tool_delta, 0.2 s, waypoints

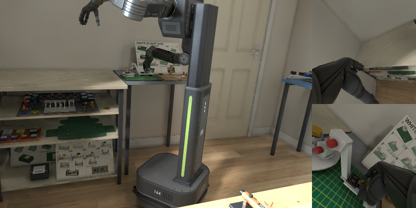R -64 361 2086, 1 100 3, -32 -2 95, 1, tips 14 28 91, 15 47 92, 5 37 53, -8 36 47, -18 35 43. L -344 9 1434, 0 100 0, 87 0 -50, 81, tips 13 10 103, 18 -89 104, 3 -90 105, -11 -90 102, -24 -88 86. Base. Camera 1205, 2 29 96, 100 -6 0

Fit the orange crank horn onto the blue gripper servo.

R500500502500500500499t501505498i501495497m500500500r500500500l500500500 L500500500
